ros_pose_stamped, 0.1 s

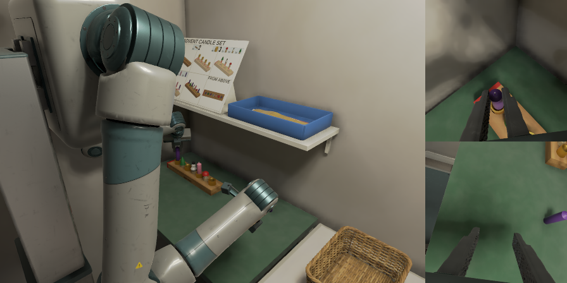R 336 -213 97, 18 47 -87, 98 1 21, 59. L 543 382 115, 33 51 -79, 83 -55 -1, 21. Base. Camera -149 -649 705, 61 68 -41, 74 -67 0
right_pose: {position: {x: 0.3362, y: -0.2129, z: 0.0967}, orientation: {x: -0.663, y: -0.702, z: -0.240, w: 0.099}}
right_gripper: {position: 0.0589}
left_pose: {position: {x: 0.5427, y: 0.3823, z: 0.1155}, orientation: {x: -0.833, y: -0.448, z: -0.284, w: 0.156}}
left_gripper: {position: 0.0208}
base: {forward: 0.0000, left: 0.0000, turn_left: 0.000}

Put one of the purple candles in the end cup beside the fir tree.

right_pose: {position: {x: 0.3362, y: -0.2126, z: 0.0967}, orientation: {x: -0.663, y: -0.702, z: -0.240, w: 0.099}}
left_pose: {position: {x: 0.5425, y: 0.3829, z: 0.1085}, orientation: {x: -0.833, y: -0.448, z: -0.284, w: 0.156}}
left_gripper: {position: 0.0153}
base: {forward: -0.0001, left: 0.0000, turn_left: 0.000}
